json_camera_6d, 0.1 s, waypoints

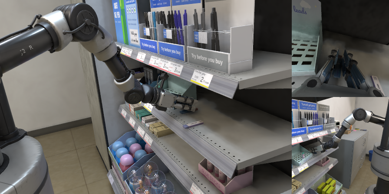R 179 28 1037, 88 19 43, 37 27 -89, 18. Camera 412, -10 -94 -32
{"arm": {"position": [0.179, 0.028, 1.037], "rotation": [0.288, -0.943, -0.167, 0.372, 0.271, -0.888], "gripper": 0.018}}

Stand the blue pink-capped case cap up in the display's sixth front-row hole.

{"arm": {"position": [0.139, 0.039, 1.017], "rotation": [0.285, -0.944, -0.167, 0.373, 0.270, -0.887], "gripper": 0.016}}
